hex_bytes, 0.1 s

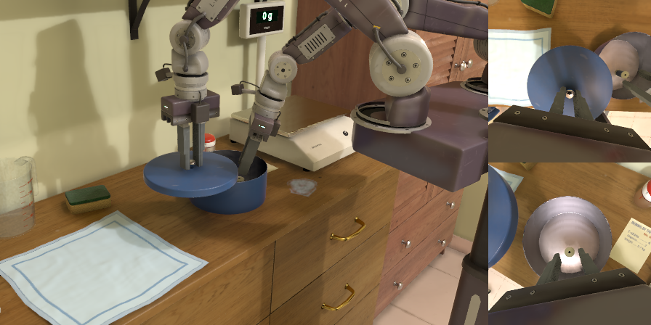R 18 518 1144, -30 95 1, 2 0 100, 42. L -96 440 982, 0 100 0, 79 0 61, 20. Camera 605, 1 41 91, 100 -4 0

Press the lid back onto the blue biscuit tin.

7EF8236E98008008009EB83F87380A800800800E54
